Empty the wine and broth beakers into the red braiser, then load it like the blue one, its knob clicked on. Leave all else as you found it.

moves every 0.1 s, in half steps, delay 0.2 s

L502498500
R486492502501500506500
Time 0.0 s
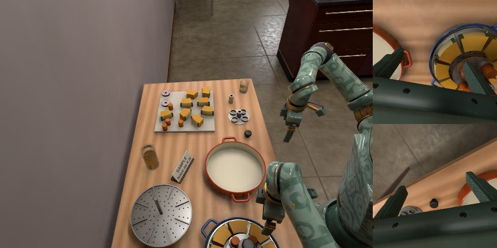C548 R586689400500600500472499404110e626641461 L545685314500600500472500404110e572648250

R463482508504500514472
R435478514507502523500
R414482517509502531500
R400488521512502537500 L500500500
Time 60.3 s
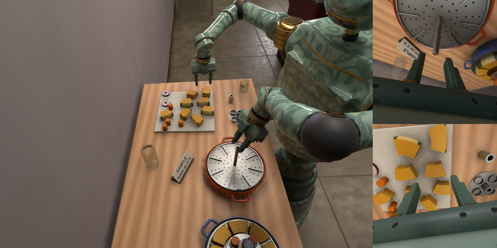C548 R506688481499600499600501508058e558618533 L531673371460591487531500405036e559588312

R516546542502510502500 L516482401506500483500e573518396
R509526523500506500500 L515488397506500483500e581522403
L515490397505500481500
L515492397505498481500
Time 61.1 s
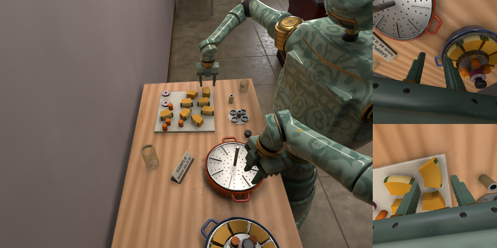C548 R510700493499600499600501498058e564618535 L536666331484599496532501405036e592595277

L513504399504500483500
L512510415504498485500
L509514436502498488500
L505510465
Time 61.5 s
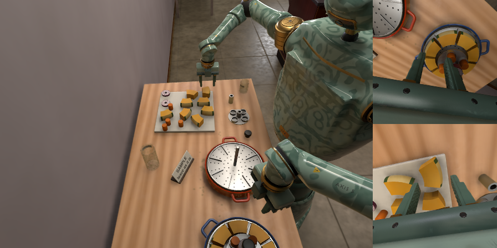C548 R510700493499600499600501498058e564618535 L539666312495600499532501405036e601599273

hold
hold
hold
R496524501500500500497
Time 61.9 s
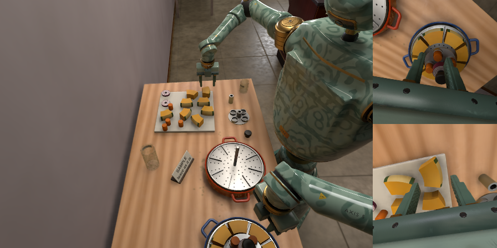C548 R510700493499600499600501498058e564618535 L540668303500600501532500405036e604601271

R492548503
R492558503
R496552503500500500496
R500536500
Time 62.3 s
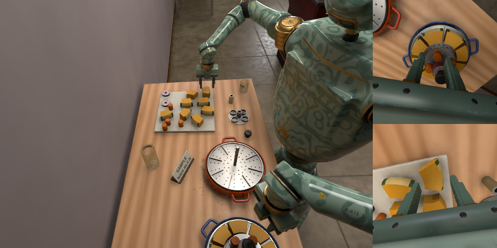C548 R509705493499600499600501498055e561619534 L540668303500600500532500405036e604601271

R502520500500500502496
R502508500
R502502500500500500496
R500500500
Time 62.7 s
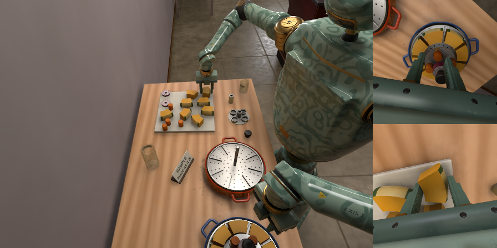C548 R509714493499600499600501498047e558621533 L540668303500600500532500405036e604601271

R500500500500500500496
R500496500
R500476500500498500500
R501450496500496500500
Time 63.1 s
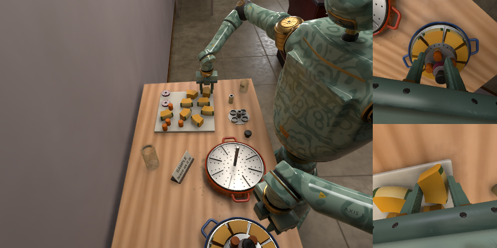C548 R509714493499600499600501498046e557621533 L540668303500600500532500405036e604601271

R507434481500490500500
R514430459500484500500
R523438434500480500500
R532454414500480498500
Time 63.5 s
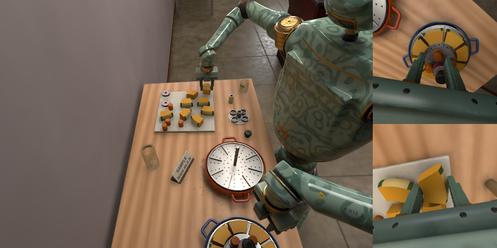C548 R509705492499600499600501501046e561619534 L540668303500600500532500405036e604601271

R534470404500480498500
R534478400500478500500
R536484400500478500500e432510464
R538488399500478500500e424508455
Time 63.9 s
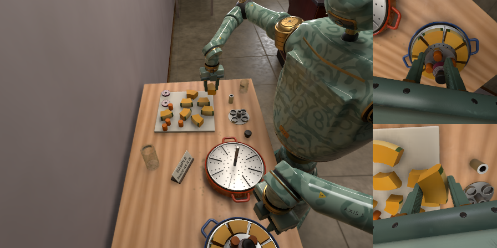C548 R515695475499600500599501516046e556619532 L540668303500600500532500405036e604601271

R538490399498478500500e421508443
R538494399498478498500e419514433
R536496400500478498500e416514422
R536498400500478500500e418514409
